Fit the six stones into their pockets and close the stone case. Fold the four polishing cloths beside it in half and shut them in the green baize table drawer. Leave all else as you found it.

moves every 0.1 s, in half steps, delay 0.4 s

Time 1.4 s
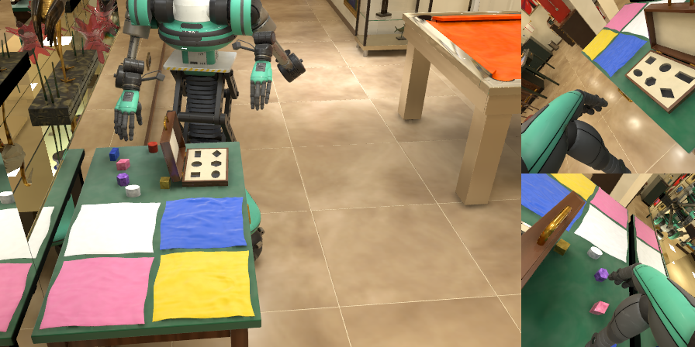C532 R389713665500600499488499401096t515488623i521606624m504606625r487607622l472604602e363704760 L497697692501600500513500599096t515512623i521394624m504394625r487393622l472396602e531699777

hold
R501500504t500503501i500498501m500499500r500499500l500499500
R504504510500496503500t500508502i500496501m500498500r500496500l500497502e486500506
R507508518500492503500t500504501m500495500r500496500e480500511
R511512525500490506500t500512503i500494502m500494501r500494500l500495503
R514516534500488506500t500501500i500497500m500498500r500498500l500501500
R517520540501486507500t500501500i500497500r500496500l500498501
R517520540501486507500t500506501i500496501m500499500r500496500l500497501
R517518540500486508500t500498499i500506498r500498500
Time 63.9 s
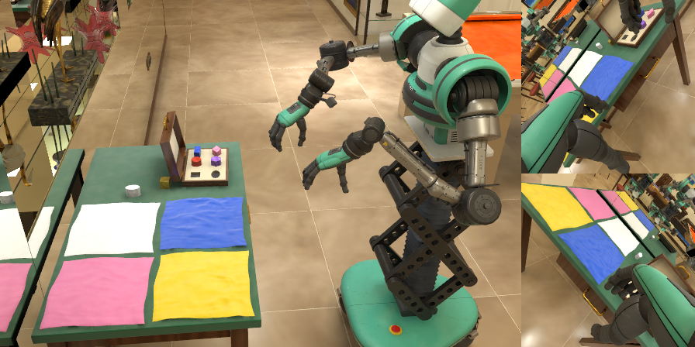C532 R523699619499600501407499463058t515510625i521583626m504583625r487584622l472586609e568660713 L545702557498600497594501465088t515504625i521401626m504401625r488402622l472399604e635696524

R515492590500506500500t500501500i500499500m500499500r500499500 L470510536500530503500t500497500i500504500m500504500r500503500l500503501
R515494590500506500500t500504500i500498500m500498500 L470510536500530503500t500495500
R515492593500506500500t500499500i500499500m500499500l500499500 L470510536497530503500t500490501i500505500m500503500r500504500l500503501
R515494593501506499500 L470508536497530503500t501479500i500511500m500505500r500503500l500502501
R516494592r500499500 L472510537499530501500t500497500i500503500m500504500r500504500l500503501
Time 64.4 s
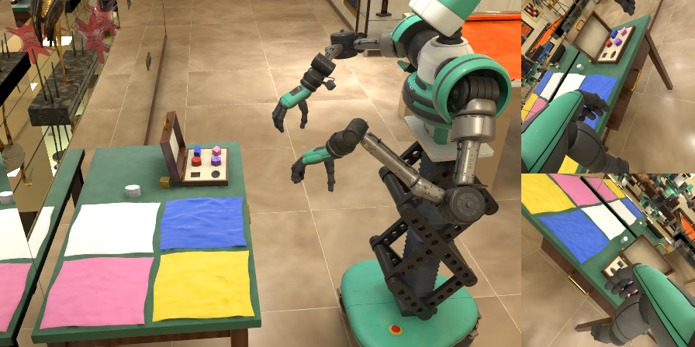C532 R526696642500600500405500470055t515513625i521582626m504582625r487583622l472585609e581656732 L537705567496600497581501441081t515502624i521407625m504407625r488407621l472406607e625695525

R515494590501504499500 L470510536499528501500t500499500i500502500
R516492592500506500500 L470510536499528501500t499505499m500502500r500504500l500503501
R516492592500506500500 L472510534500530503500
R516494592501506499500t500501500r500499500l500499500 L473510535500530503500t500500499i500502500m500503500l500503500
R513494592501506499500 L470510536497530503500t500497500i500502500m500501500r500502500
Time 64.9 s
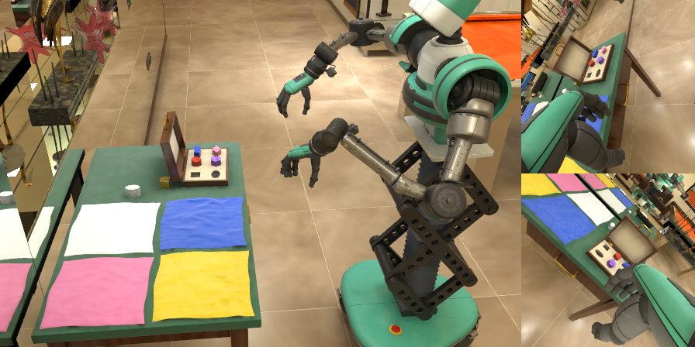C532 R530695664500600500403500474054t515512625i521581626m504581626r488582622l472584609e597650744 L530707575494600496564501423057t516487625i521416625m504413625r488411621l472409609e616695528

R513494589500506500500 L470508536497528503500t500490500i500505500m500502500r500503500l500503500
R513494578500504500500e565472505 L475508528499524501500t500498500i500501500m500501500
R512496562501504499500 L480506523499520501500t500493500i500504500m500503500
R507496541i500499500m500499500 L487504516499514501500t500503500i500499500
R504498524500502500500 L492502509501508501500
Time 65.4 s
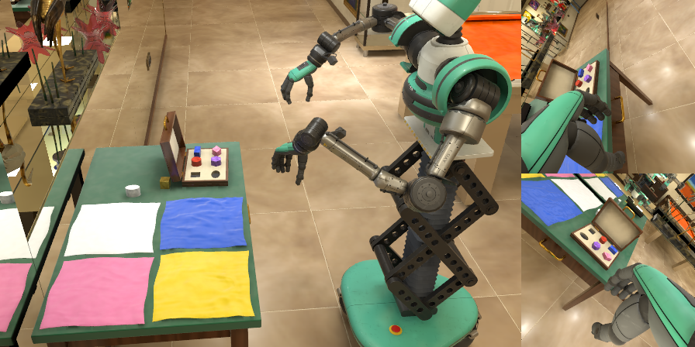C532 R534693687500600500402500479053t515513625i521581626m504581626r488581622l472583609e618639752 L523710584491600497542501409059t515490624i521417625m504416625r488415621l472414609e605693534

R501498510 L497502503i500499500
R500498503
hold
hold
hold
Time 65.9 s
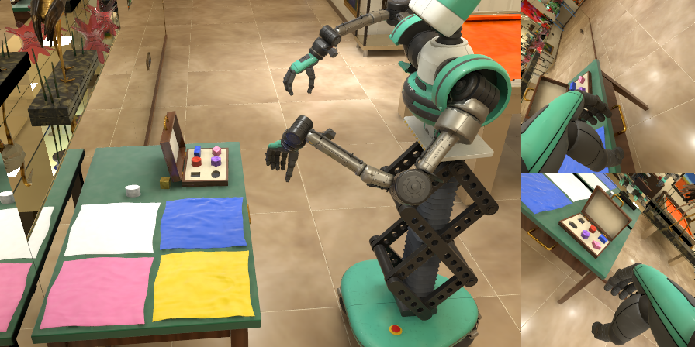C532 R536692702500600500402500482052t515513625i521580626m504580626r488581622l472583609e631633753 L518712590490599498526500403053t515487624i521419625m504419625r488418621l472416610e599691538

B502500500
B506500500
B510499500
B514499500
B519499500
B523499501
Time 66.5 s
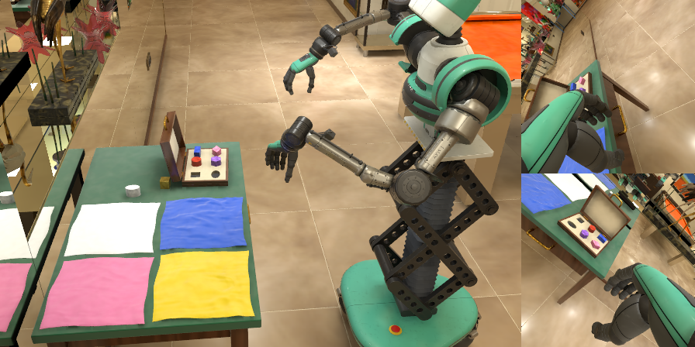C532 R536692702500600500402500482052t515513625i521580626m504580626r488581622l472583609e630633753 L517712590490599498526501404054t515488624i521419625m504419625r488418621l472416610e598691538

B527499501
B530499501
B533498500
B536498500
B539498500
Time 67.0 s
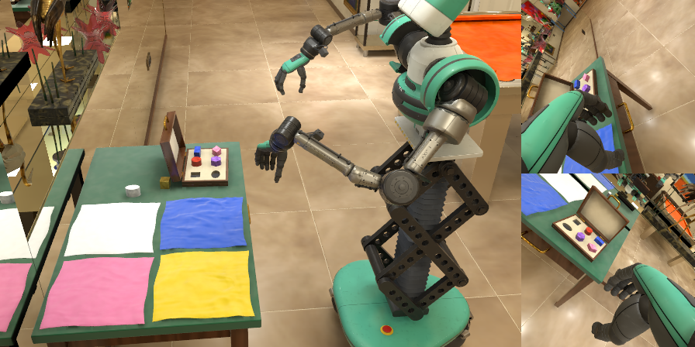C532 R525692701500600500402500482052t515513625i521580626m504580626r488581622l472583609e619633753 L507712589490599498527500404054t515488624i521419625m504419625r488418621l472416610e588691538

B541498501
B543498501
B545498501
B546498501
B546498501
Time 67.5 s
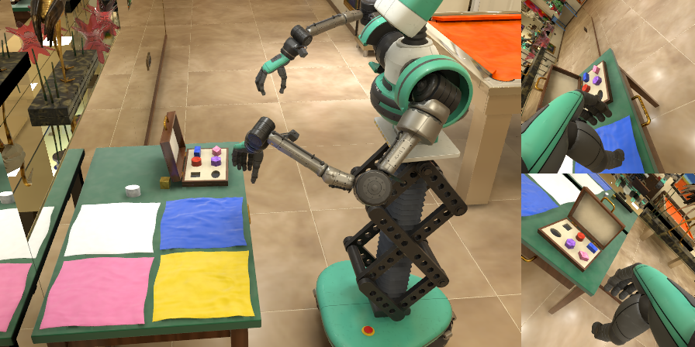C532 R508692701500600500402500482052t515513625i521580626m504580626r488581622l472583609e605633752 L490712588490599498527500404054t515488624i521419625m504419625r488418621l472416610e573691537

B547498500
B547497500
B547497501
B546498501
B545498501
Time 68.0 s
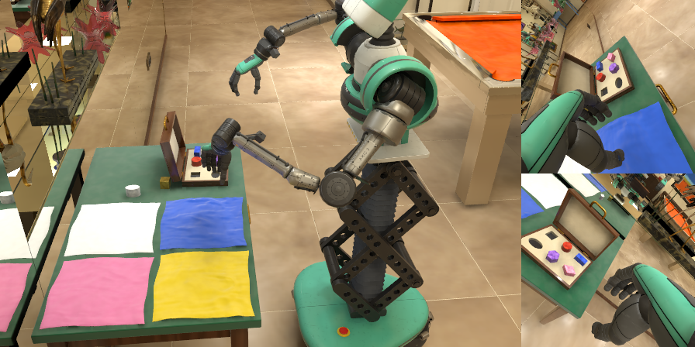C532 R484692699500600500402500482052t515513625i521580626m504580626r488581622l472583609e581633751 L467712587490599498527500404054t515488624i521419625m504419625r488418621l472416610e550691536

B544498501
B542498501
B539498500
B536498500
B533498501
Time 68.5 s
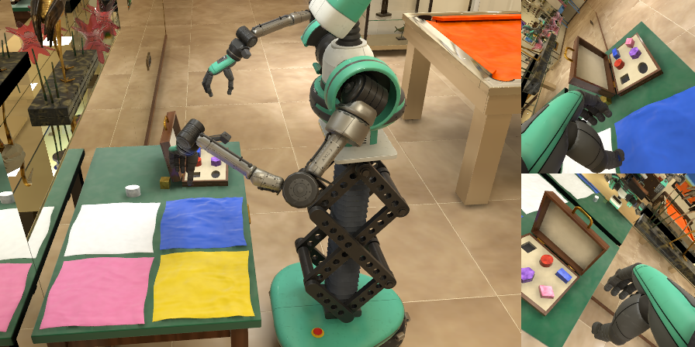C532 R458692697500600500402500481052t515513625i521580626m504580626r488581622l472583609e552633750 L441712585490599498527500404054t515488624i521419625m504419625r488418621l472416610e522691534

B530499501
B527499500
B523499500
B519499500
B515499501
